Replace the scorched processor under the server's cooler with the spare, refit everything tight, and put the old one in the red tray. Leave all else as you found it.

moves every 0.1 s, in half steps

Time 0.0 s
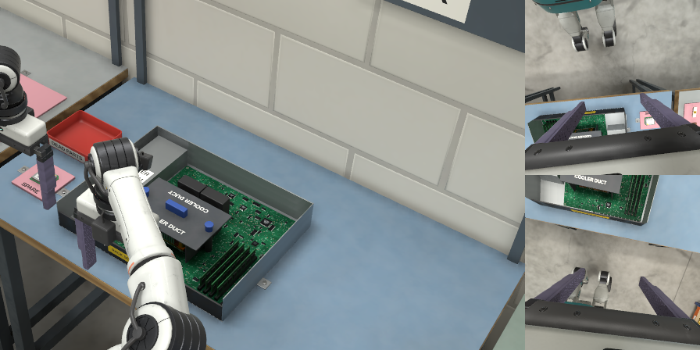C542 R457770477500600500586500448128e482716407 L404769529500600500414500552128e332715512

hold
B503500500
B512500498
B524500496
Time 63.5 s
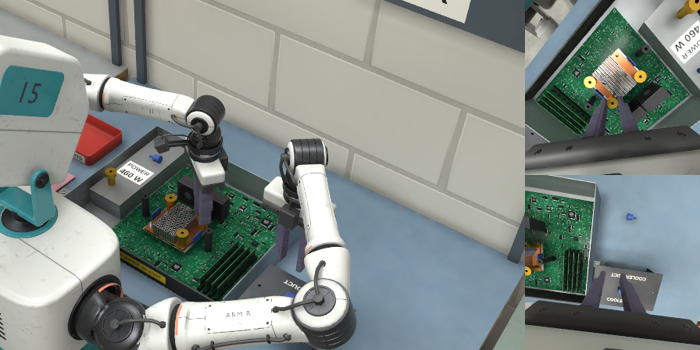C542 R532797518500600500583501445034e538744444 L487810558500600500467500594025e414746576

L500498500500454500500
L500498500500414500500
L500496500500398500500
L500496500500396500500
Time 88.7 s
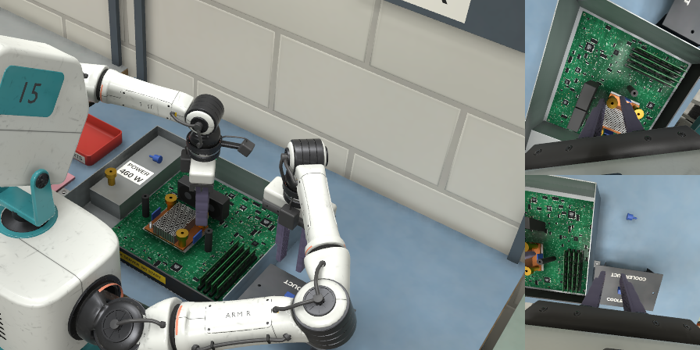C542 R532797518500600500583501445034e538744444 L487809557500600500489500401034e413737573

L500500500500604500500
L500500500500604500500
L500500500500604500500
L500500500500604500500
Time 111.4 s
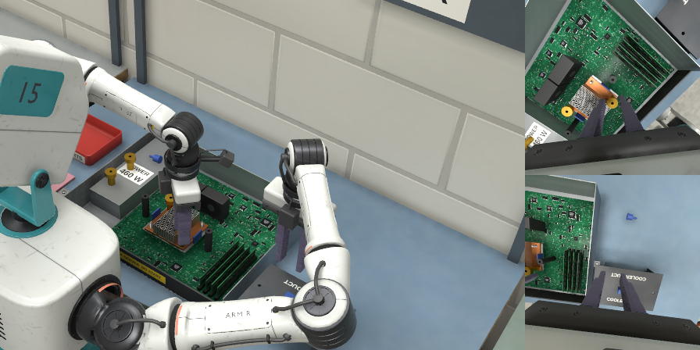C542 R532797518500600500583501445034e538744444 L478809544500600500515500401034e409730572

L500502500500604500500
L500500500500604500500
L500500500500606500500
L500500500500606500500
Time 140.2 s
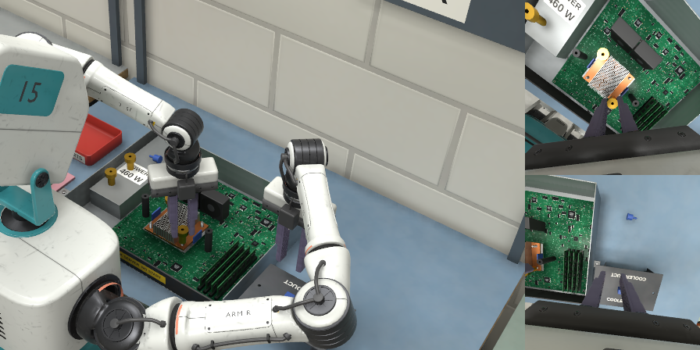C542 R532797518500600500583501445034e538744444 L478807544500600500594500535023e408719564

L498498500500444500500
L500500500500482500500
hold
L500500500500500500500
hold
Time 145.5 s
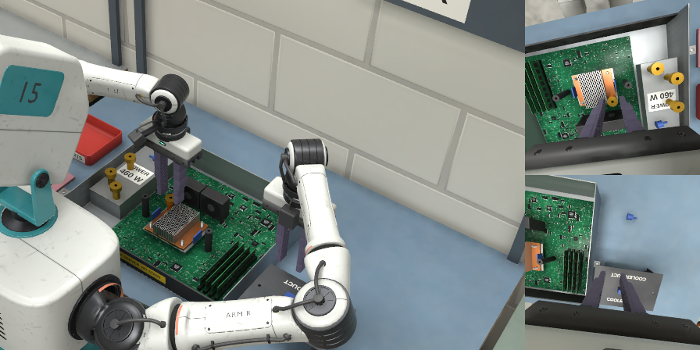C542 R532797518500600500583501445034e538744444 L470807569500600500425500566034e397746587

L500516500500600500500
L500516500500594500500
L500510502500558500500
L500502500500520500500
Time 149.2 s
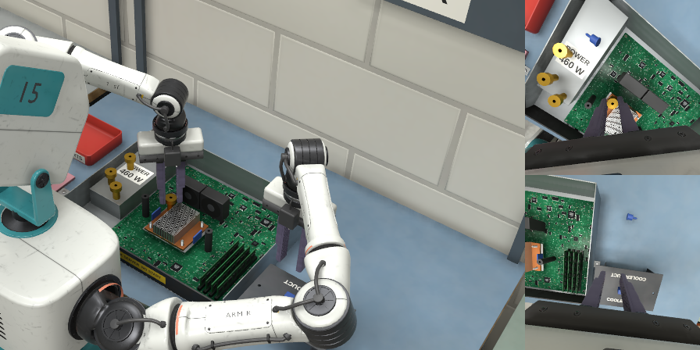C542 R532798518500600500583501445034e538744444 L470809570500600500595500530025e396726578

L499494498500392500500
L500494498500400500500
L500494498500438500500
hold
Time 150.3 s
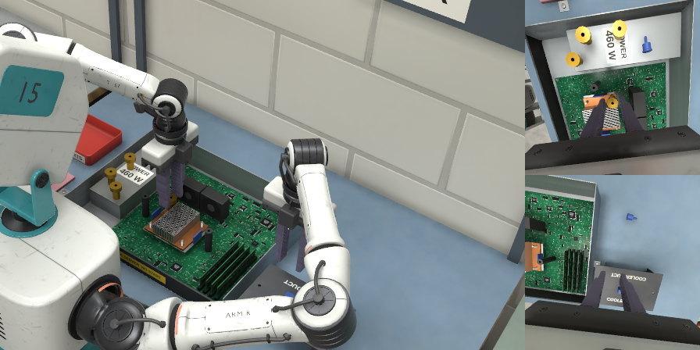C542 R532797518500600500583501445034e538744444 L470809569500600500556500583035e397721574

L498502500500588500500
L500502502500606500500
L500502502500608500500
L500502500500608500500
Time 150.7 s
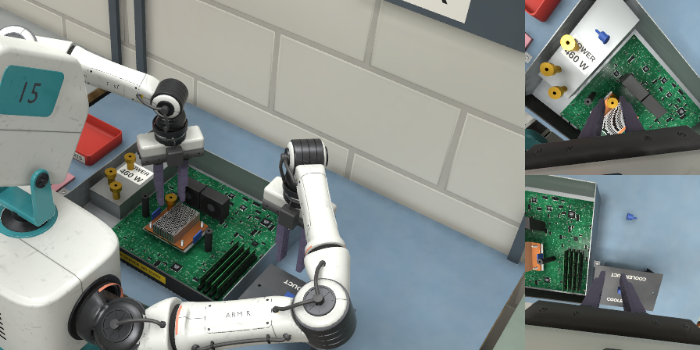C542 R532797518500600500583501445034e538744444 L470809569500600500597500522035e396727579

L500500500502608500500e498520514
L500500502502606500500
L500500500500606500500
L500500500500608500500
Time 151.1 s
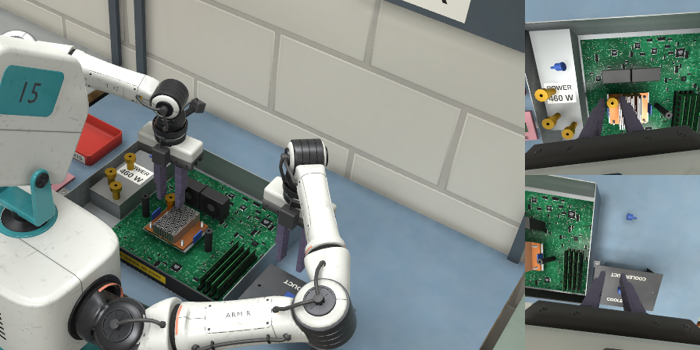C542 R532797518500600500583501445034e538744444 L470809569500600500583500444035e396732582

L500500500500608500500
L500500500500608500500e500516508
L500500500500608500500
L500500500502608500500
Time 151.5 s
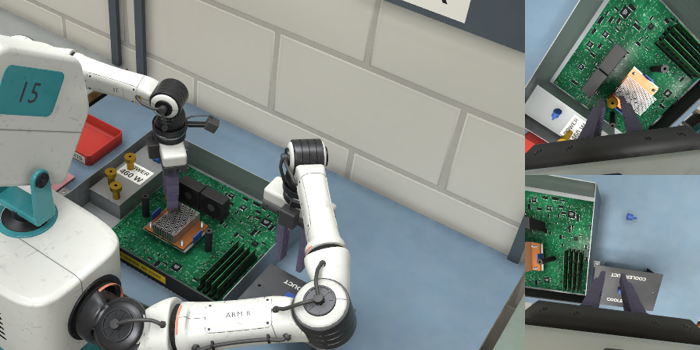C542 R532797518500600500583501445034e538744444 L470809569501600500514500401035e396737584

L500500500502608500500
L500500500500608500500
L500502500500608502500
L500502500500608502500
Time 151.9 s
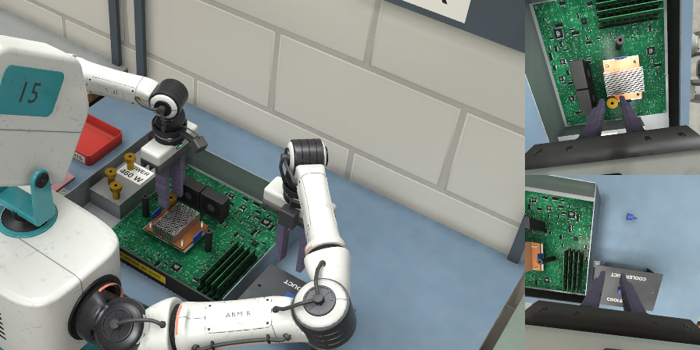C542 R532797518500600500583501445034e538744444 L470809569500600500436501423035e396742586

L500500500500608500500e499510504
L500498500500608500500
L498500500502608500500
L500502500500608500500
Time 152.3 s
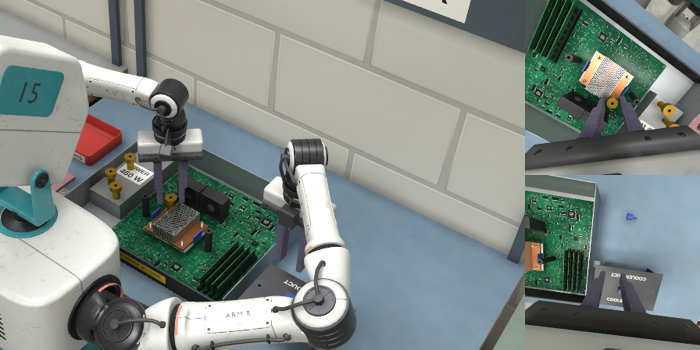C542 R532797518500600500583501445034e538744444 L469809569500600500400500496035e396745587

L500500500500608500500
L500500500502608500500
L500500500502608500500
L500500500500608502500e504508501
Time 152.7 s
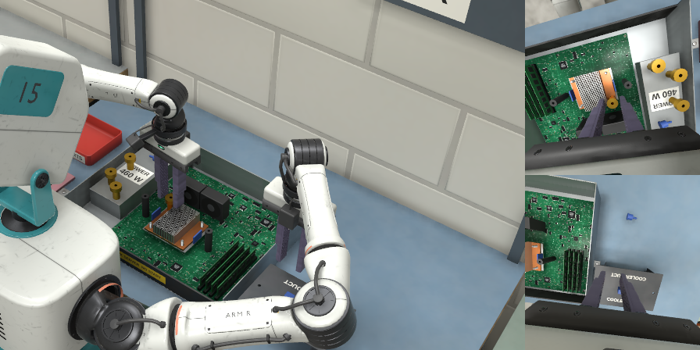C542 R532797518500600500583501445034e538744444 L470809569501600500430500571035e397749588

L500500500500600502500
L500500498500562500500
L500500500500522500500
hold
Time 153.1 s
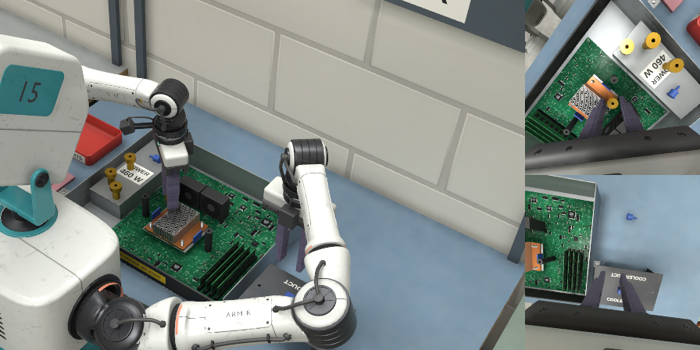C542 R532797518500600500583501445034e538744444 L469809569500600500471500596035e397750589

L500500500
L500500500500498500465
L500500500
hold
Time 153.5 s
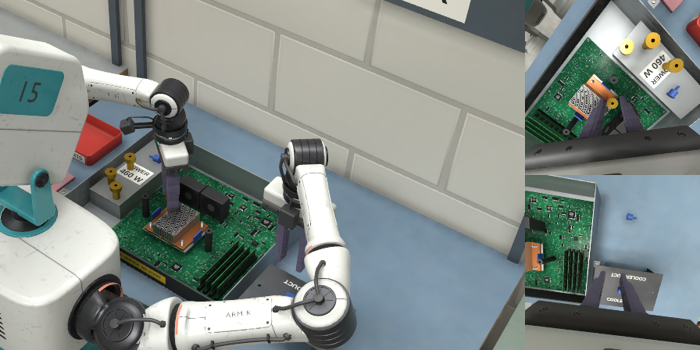C542 R532797518500600500583501445034e538744444 L470809569500600500471500596035e397750588

hold
hold
hold
L500500500500492500500
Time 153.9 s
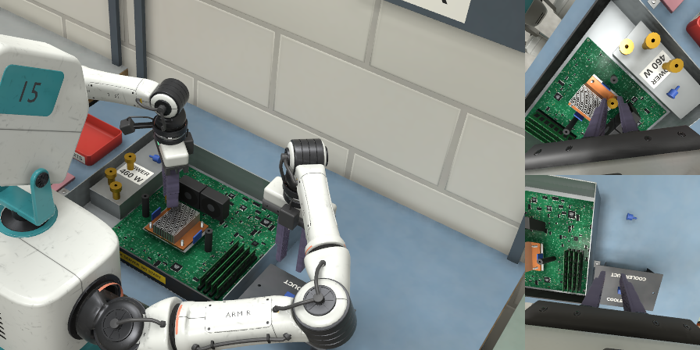C542 R532797518500600500583501445034e538744444 L470809569500600500470500595024e397750588

L500500500500454500500
L500498500500414500500
L500496500500396500500
L500496500500392500500e497480495
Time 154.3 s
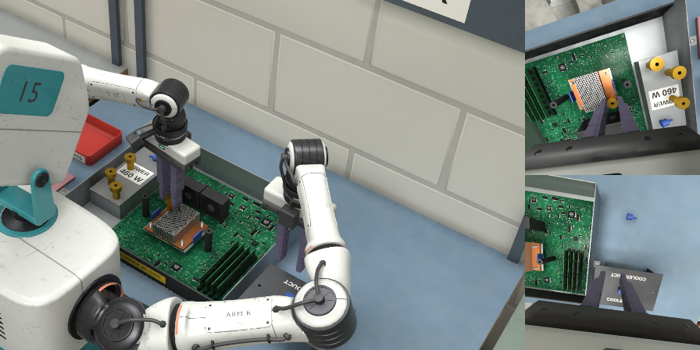C542 R532798518500600500583501445034e538744444 L470809569500600500418500558024e397748588

L500496500500392500500
L500496500500392500500
L500496500500392500500
L500496500500392500500
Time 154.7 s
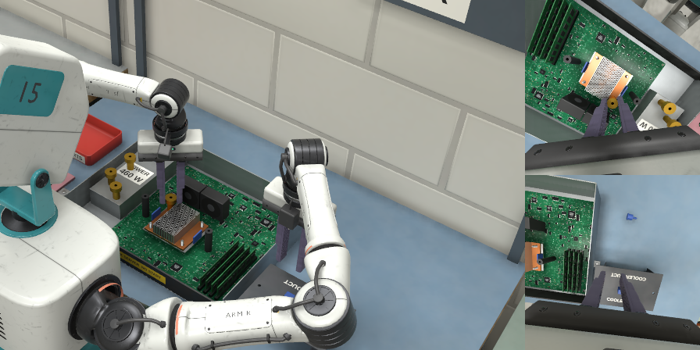C542 R532797518500600500583501445034e538744444 L470809569500600500402500479024e396745587

L500496500500392500500e498478493
L500496500500392500500
L500496500500392500500
L500496500500392500500
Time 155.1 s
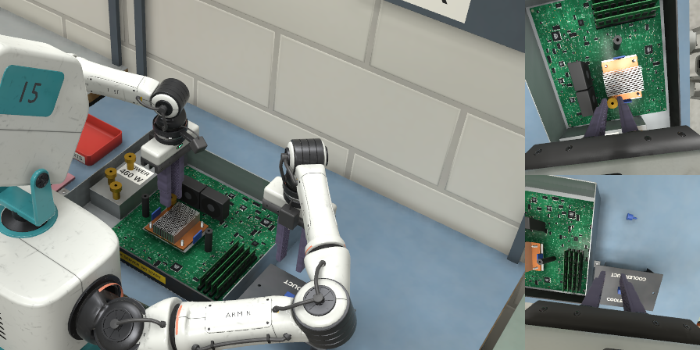C542 R532797518500600500583501445034e538744444 L470809569500600500450500414023e396741586

L498496500500390500500
L498496500500392500500e499474489
L498496500500392500500
L498496500500392500500
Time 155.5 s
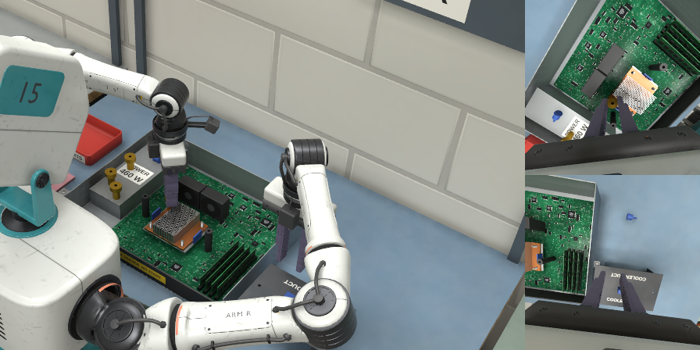C542 R532798518500600500583501445034e538744444 L470809569500600500531500405023e396736584

L498496500500392500500
L498496500500392500500
L498496500500392500500
L498496500500392500500e503470482
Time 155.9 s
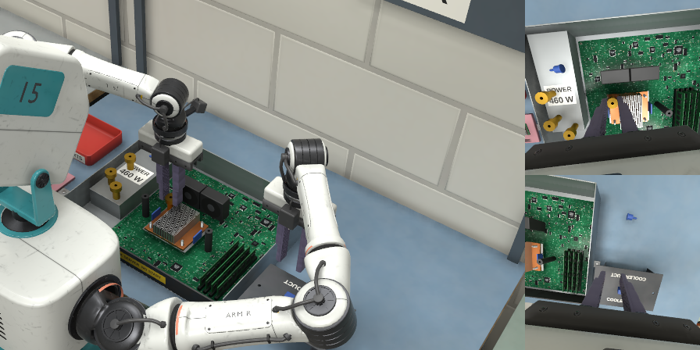C542 R532797518500600500583501445034e538744444 L470809569500600500591500458023e396732582

L498496500500392500500
L498496500500396500500
L498496500500422500500
L500496500500450500500
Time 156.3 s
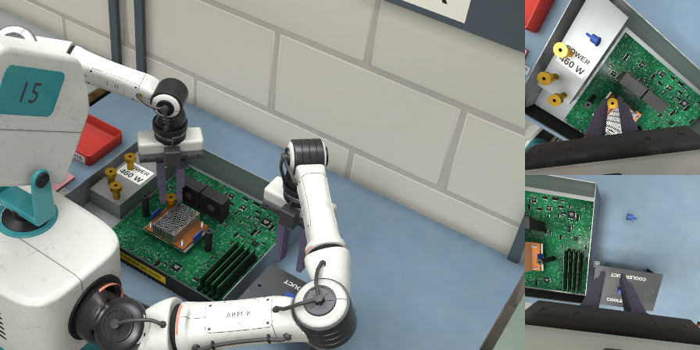C542 R532798518500600500583501445034e538744444 L470809569500600500597500524023e396727578

L500496500500462500500
L500496500500464500500
L498496500500466500500
L499496498500460500500
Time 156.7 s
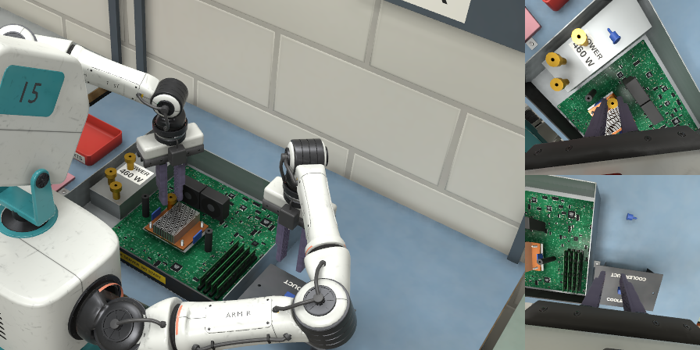C542 R532798518500600500583501445034e538744444 L470809569500600500586500550023e396725577

L500496498500434500500
L500496498500414500500
L500496500500440500500
hold
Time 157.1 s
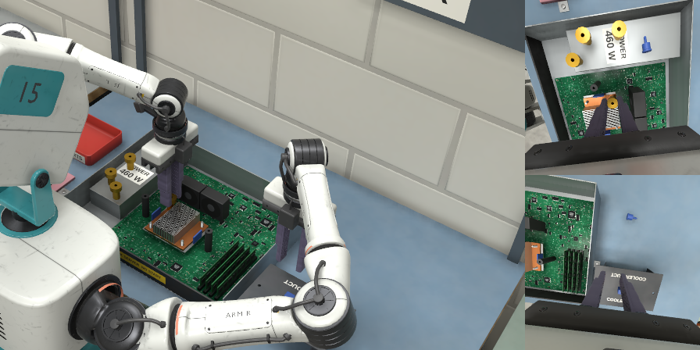C542 R532797518500600500583501445034e538744444 L470809569500600500554500584023e397722574

hold
hold
L500498498500500500511
L500500498500508500500
L500502498500546500500
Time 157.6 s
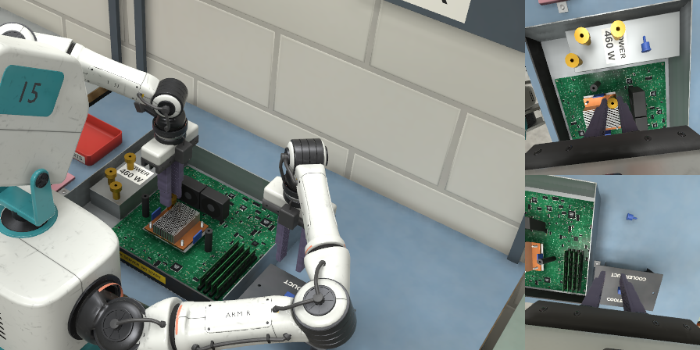C542 R532797518500600500583501445034e538744444 L470809569500600500560500580033e397722574

L500502498500588500500
L500502500500606500500
L498500501500608502500
L498500500501608502500e498520514
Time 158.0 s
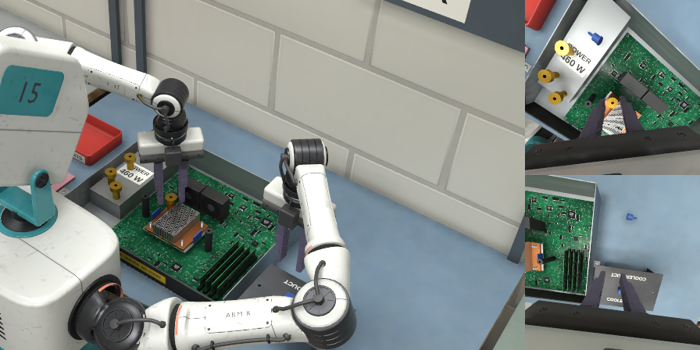C542 R532797518500600500583501445034e538744444 L470809569500600500599500512034e396727579

L500500500500608500500
L500500500500608500500
L500502502500606500500
L500502500500608500500
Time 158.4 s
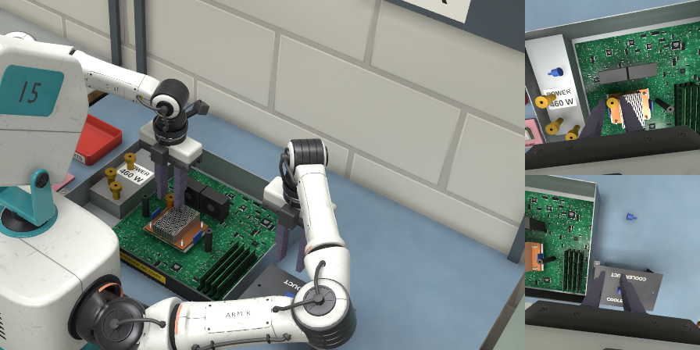C542 R532797518500600500583501445034e538744444 L470809569500600500576500435034e396733582

L500500500500608500500
L500500500500608500500e500516508
L500500500500608500500
L500500500500608500500
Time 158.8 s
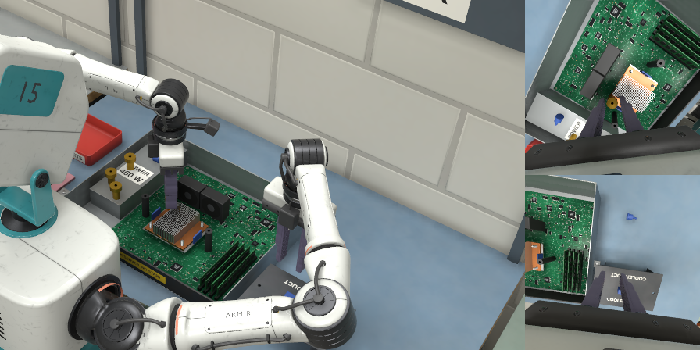C542 R532797518500600500583501445034e538744444 L470809569500600500503500400034e396737584

L500500500500608500500
L500500500500608500500
L500500500500608500500
L500500500500608500500e501512504
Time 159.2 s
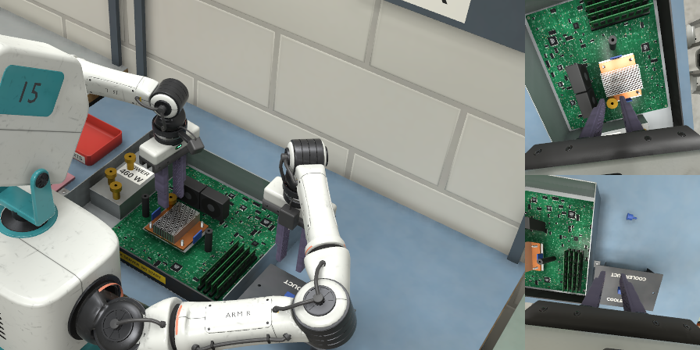C542 R532797518500600500583501445034e538744444 L470809569501600500428500431034e396742587

L500500500502608500500
L500500500502608500500
L500500500500608502500
L500500500500608502500
